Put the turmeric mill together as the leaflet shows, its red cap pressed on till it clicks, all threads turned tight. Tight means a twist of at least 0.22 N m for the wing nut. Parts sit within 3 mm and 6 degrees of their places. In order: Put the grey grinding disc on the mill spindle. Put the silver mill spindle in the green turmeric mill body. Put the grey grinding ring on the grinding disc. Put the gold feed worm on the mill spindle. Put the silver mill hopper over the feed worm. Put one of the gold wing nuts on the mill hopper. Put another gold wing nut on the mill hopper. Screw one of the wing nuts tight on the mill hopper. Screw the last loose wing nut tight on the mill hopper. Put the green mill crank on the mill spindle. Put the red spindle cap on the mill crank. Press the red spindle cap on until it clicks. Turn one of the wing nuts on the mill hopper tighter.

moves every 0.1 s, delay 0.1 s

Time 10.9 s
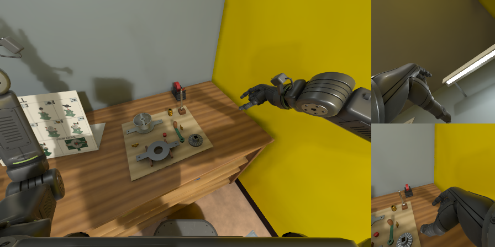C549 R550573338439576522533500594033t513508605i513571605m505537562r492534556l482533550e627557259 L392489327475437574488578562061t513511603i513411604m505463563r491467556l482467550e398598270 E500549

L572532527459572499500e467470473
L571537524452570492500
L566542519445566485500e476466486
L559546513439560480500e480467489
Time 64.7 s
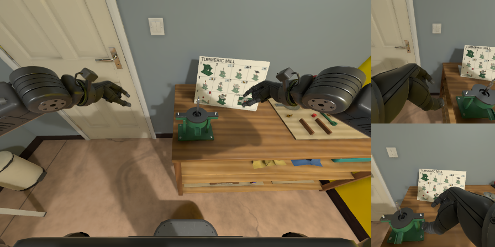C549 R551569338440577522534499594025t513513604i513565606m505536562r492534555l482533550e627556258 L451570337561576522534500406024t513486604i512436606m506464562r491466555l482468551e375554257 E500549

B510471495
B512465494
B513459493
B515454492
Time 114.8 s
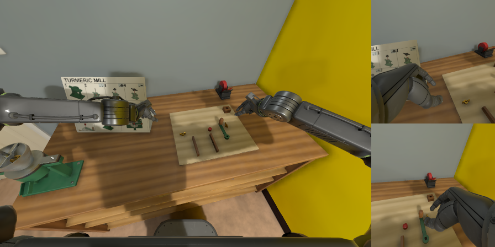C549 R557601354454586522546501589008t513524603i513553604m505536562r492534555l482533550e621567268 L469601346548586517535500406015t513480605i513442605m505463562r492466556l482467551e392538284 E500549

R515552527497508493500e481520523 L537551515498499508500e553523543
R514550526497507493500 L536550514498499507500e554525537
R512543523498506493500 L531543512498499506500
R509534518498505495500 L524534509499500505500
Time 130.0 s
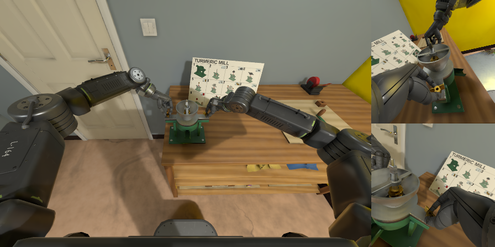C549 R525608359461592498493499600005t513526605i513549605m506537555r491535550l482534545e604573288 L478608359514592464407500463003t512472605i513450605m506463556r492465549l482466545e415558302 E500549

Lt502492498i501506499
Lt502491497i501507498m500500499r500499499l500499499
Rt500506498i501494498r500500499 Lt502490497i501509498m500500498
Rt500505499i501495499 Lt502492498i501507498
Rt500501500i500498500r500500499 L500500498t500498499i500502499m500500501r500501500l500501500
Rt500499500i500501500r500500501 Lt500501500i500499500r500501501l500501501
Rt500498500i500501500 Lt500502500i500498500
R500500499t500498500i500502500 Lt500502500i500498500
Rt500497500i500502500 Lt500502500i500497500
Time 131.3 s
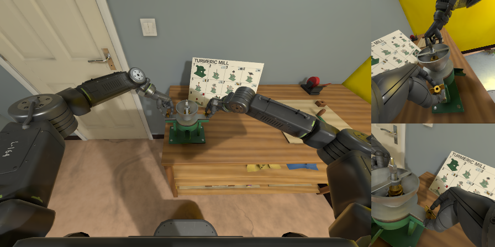C549 R525609359461592498493499600018t513518605i513559606m506537557r492534551l482534546e604573288 L478608359514592464407500463016t513480604i513440605m506463557r492466551l481466546e415558303 E500549

Rm499500505r500500502l500500501 Lm499501504r500501503l501501503
Rr500500502l500500501 Lr500501503
Rl500500501 Lm500500502
R500498498l500500501 L500498498
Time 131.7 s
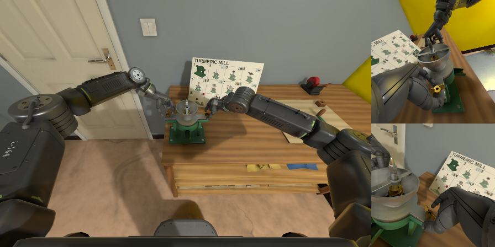C549 R525609359461592498493499600022t513515604i513563606m505537561r492533554l482534547e604573288 L478608359514592464407500463022t512485604i513436605m505464561r492466555l482467549e415558303 E500549

R500497499r500501501l500500501 L500497498500499500500
Rl501499502 L500494498501495501500
L500492498503490503500
L500489498504485505500e488483495
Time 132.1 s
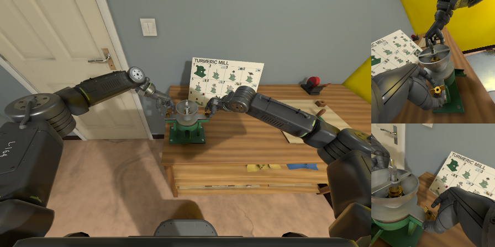C549 R525608359461592498493499600023t513515604i513563606m505537562r492534556l482533549e604573288 L478607359515592465408499460022t512485604i513436605m505464562r492466555l482467550e414557302 E500549

L499487497505482506500
L499489498506481506500
L499492500506480506500
L498496502506480506500
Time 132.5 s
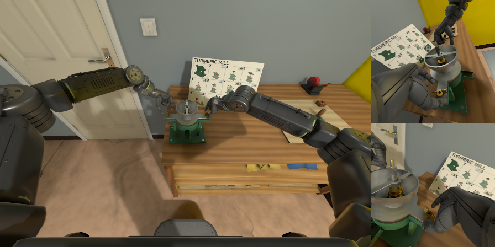C549 R525608360461592498493499600023t513515604i513563606m505537562r492534556l482533550e604573289 L478603360515595474420496441022t512485604i513436605m505464562r492466555l482467550e408550299 E500549

R499499498500500499500 L498498503505480507500
R499493498500499496500 L498499503505480507500e506475500
R498486499501497492500 L499499503506480507500
R496484500502495488500 L499499503506480506500
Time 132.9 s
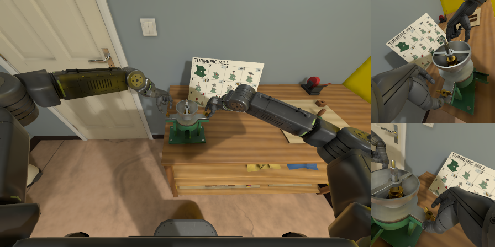C549 R525606359464593498492499600023t513515604i513563606m505537562r492534556l482533550e603572289 L477603361512598483437494422022t512485604i513436605m505464562r492466555l482467550e407541297 E500549

R493488502502494485500 L499499503506480506500e514480503
R489493504502493483500e478486521 L498500503505479507500e513488504
R487496506502493483500 L498500503505479507500e511496505
R486498506502494483500 L499500504506479507500e512501507
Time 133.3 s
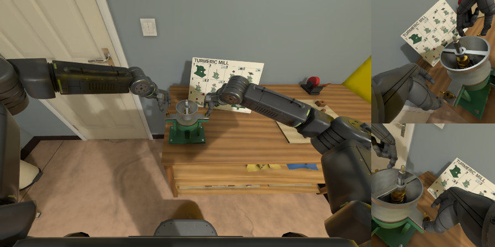C549 R523603361482598498484499599023t513515604i513563606m505537562r492534556l482533550e599568294 L476603363507599492459496409022t512485604i513436605m505464562r492466555l482467550e410532297 E500549

R487501505502494484500 L499501504506481506500
R491510503501496489500 L500509502505486504500
R496518501501498494500 L500517501503491503500
R499516503 L503516502
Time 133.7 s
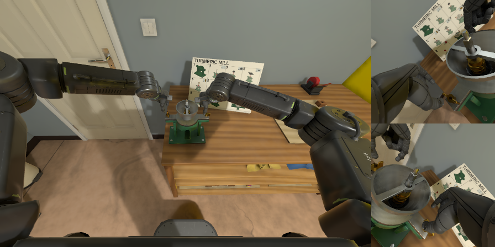C549 R520605363499600499478500597023t513515604i513563606m505537562r492534556l482533550e591565300 L476605365501600500479500402022t512485604i513436605m505464562r492466555l482467550e413532299 E500549

R500509507 L506509504
R500502509 L508503504
R502500508 L509501503
R504499508t499502500 L510500501
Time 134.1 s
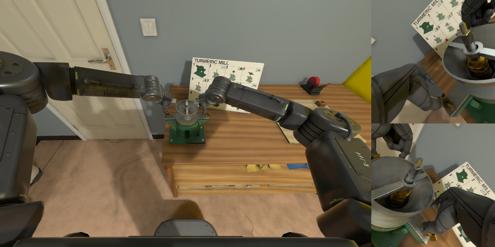C549 R520608366500600500478500597026t513512605i513563606m505537562r492534556l482533550e589567301 L478608367500600500482500402024t510486604i513436605m505464562r492466555l482467550e417534301 E500549

R507500508t499505500 L511500500t504498500
R509500506 L512500497t506497500
R512500503t497507500 L512500494t508497501
R513500500t495508499 L511500491t510498501
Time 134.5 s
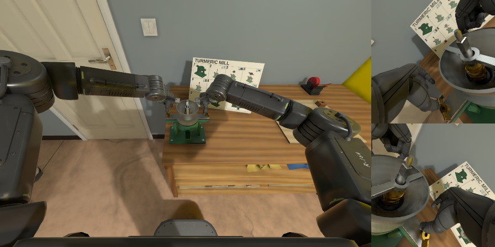C549 R522608368500600499478500597026t518511605i513563606m505537562r492534556l482533550e590566301 L481608367500600500481500402021t506484604i513436605m505464562r492466555l482467550e420535302 E500549

R514501498t492507499 L509500489t511501501
R513501495500499500500t491504499 L506501488t511503501
R512501492t490501499 L503501487t510506501
R508501489t490498499 L499501487t507507501
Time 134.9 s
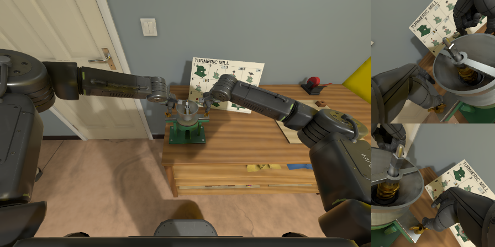C549 R525608368500600500478500597016t515522604i513563606m505537562r492534556l482533550e592566299 L483608364500600500481500402017t515480604i513436605m505464562r492466555l482467550e420534302 E500549

R505501488t493495500 L496501488t504507500e496499498
R501500488t496493500 L493501490t500507500e496499498
R498500488t499492501 L491500492
R495500489t501492501 L490500495t496503500
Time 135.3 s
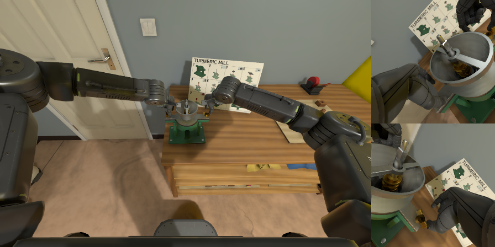C549 R527608364500600500477500597017t507520603i513563606m505537562r492534556l482533550e594567297 L482608361500600500482500402024t521486604i513436605m505464562r492466555l482467550e417534301 E500549

R493500490t503493501 L489500498t495502500
R491500493t505494501 L489500501t494500500
R490500495t507496501 L490500503t495497500
R489500497t507497501 L492500505t496497500
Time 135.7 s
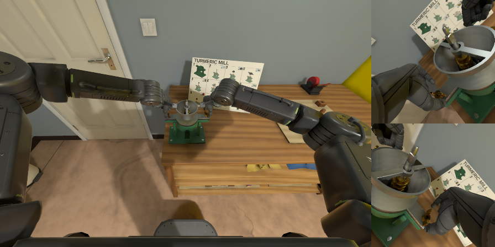C549 R524608362500600500477500597024t507513604i513563606m505537562r492534556l482533550e595567297 L478608361500600500482500402026t515489605i513436605m505464562r492466555l482467550e415534300 E500549

R489500500t507499501 L494500507t498497500
R490500503t506500500e488497508 L497500508t499498500
R491500505t506502500e489497507 L499500509
R493499507t506503500 L502500508
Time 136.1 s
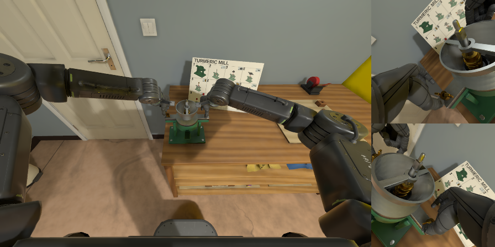C549 R521608362500600499477501597027t511510605i513563606m505537562r492534556l482533550e592567299 L476608364500600500481500402023t512486605i513436605m505464562r492466555l482467550e414534300 E500549

R496499508t505505500 L504500508
R499500509t504506500 L507500506t501498500
R501500509t503508500 L509500504
R504500509 L510500502t503494500
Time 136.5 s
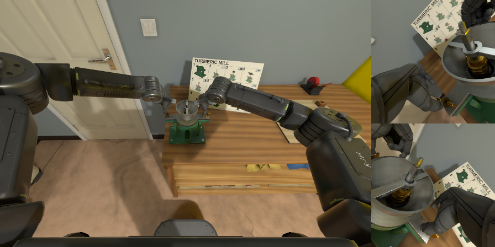C549 R520608366500600499477501597028t515510605i513563606m505537562r492534556l482533550e590566301 L478608367500600500481500402027t509489605i513436605m505464562r492466555l482467550e417535301 E500549

R507500508t500509499 L511500500t505493500
R510500505 L512500497t507493500
R511500503t497508499 L512500493t509494500
R512500500t496507499 L510500490t509497500e508499503
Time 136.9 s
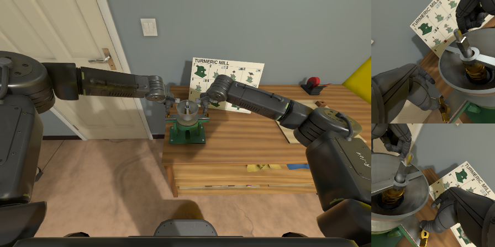C549 R522608368500600499477501597022t518515604i513563606m505537562r492534556l482533550e590566301 L481608367500600500481500402021t508483604i513436605m505464562r492466555l482467550e419535302 E500549

R512500497t495505499 L508500489t510499500
R511500494t493503499 L506501488t509502500
R510500492t492499500 L503501487t507505501
R508501489t492496501 L499501487t505507501
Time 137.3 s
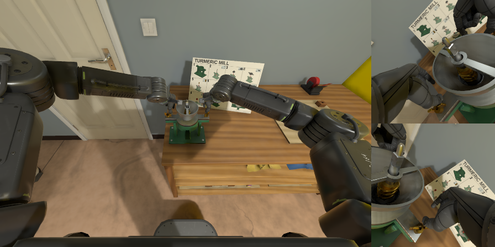C549 R525608368500600500477500597014t516523603i513563606m505537562r492534556l482533550e592566299 L483608364500600500481500402015t515478603i513436605m505464562r492466555l482467550e420534302 E500549

R505501488t493494501 L495501488t502508501
R502501487t495492501 L492501490t500508501
R498501487t497491501 L491501492t497507501
R495500488t499490501 L490500495t496506500
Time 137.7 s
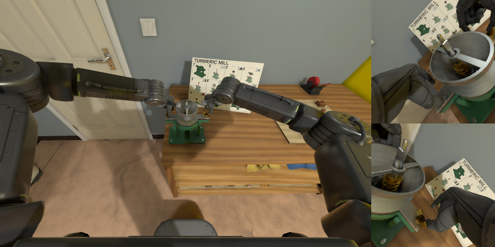C549 R527608364500600500477500597017t509521604i513563606m505537562r492534556l482533550e594566297 L482608361500600500482500402021t520484605i513436605m505464562r492466555l482467550e417534301 E500549

R493500490t501491501 L489500498t494504500
R491500493t503493500 L489500501t493503500
R489500495t504496500 L490500503t493502500
R489500498t506498500 L491500506t493500500
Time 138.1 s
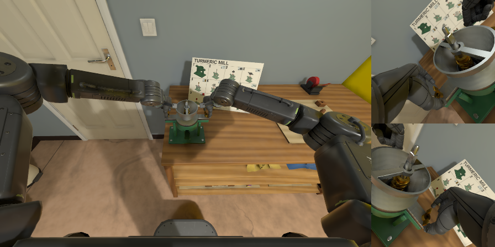C549 R524608362500600500477500597025t507512604i513563606m505537562r492534556l482533550e594567297 L478608361500600500482500402026t516489605i513436605m505464562r492466555l482467550e414534300 E500549

R489500500t506499500 L493500508t494498499
R490500503t507501500 L496500509t494497499
R491499506 L499500509t494496499
R493499508t507503500 L502500508t495494499e510502505
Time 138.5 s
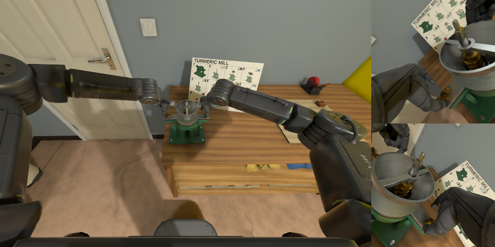C549 R521609362500600499477501597027t510510604i513563606m505537562r492534556l482533550e592567299 L476608364500600500482500402028t513490604i513436605m505464562r492466555l482467550e414535300 E500549

R495499509t506505500 L504500508t497493499e512502506
R498500509t505506500 L507500507t498492500e513502506
R501500509t504508500 L509500505t500492500
R505500509t502509500 L510500502t502491500
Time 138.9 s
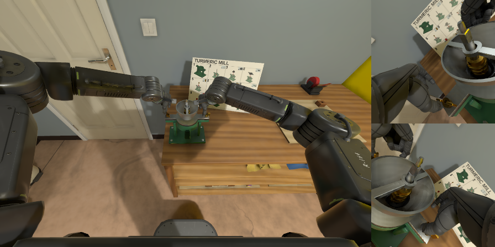C549 R520608366500600499477501597028t515510604i513563606m505537562r492534556l482533550e589567301 L478608367500600500482500402026t508489604i513436605m505464562r492466555l482467550e417534301 E500549

R507500508t500509500 L511500499t504492500
R509500505t498508500 L511500496t505493500
R511500503t497507500 L511500494t507494500
R512500500t496506499 L510500491t508496500
